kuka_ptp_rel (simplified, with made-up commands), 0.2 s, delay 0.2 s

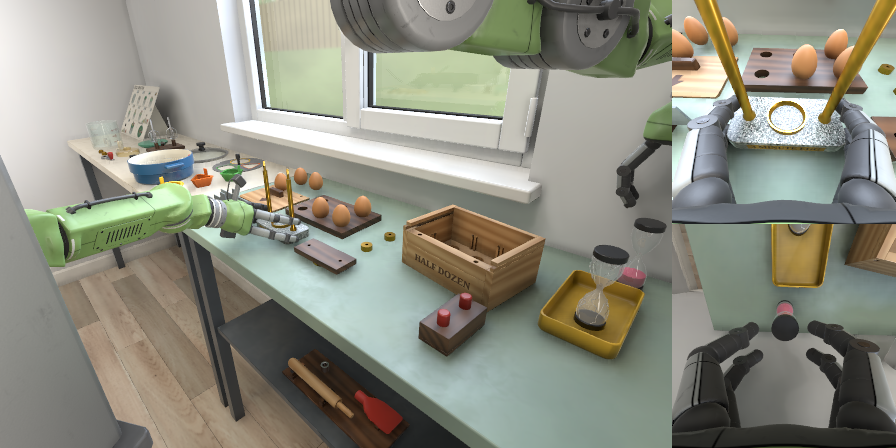R joints 52 43 27 26 140 119 27, 449 -664 161, 0 0 -100, 48 88 0, 54, tips 18 -35 147, 18 34 147, -18 35 147, -18 -35 146. L joints -9 -11 -2 93 61 -31 38, 533 38 30, 77 -47 -42, -52 -85 0, 102, tips 18 64 149, 18 -55 151, -18 -72 146, -18 80 143. Torso joints 826. Base. Camera -190 -322 390, 87 25 -43, 26 -96 -4

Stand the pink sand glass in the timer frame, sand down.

R: PTP_REL {A1 0.00, A2 -0.34, A3 -1.12, A4 0.48, A5 0.80, A6 -1.45, A7 0.80}
R: GRIP(53.5)
L: GRIP(87.3)
